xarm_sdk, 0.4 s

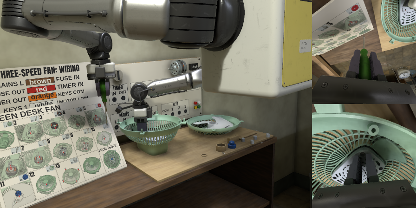R 596 -30 93, 0 0 -100, 77 -64 0, 13. L 543 163 294, 0 0 -100, -56 -83 0, 19. Base. Camera -314 591 431, 77 -60 -20, -62 -78 -6
right.set_servo_cartesian([595.9, -30.0, 92.6, 179.7, 0.1, 50.2])
right.set_gripper_position(116)
left.set_servo_cartesian([542.7, 162.6, 293.9, -180.0, 0.0, -34.0])
left.set_gripper_position(176)
base.move(0.0, 0.0, 0.0)

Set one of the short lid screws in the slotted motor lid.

right.set_servo_cartesian([596.0, -30.0, 123.9, 179.7, 0.0, 50.2])
left.set_servo_cartesian([542.9, 162.5, 294.1, -180.0, 0.0, -34.0])
left.set_gripper_position(107)
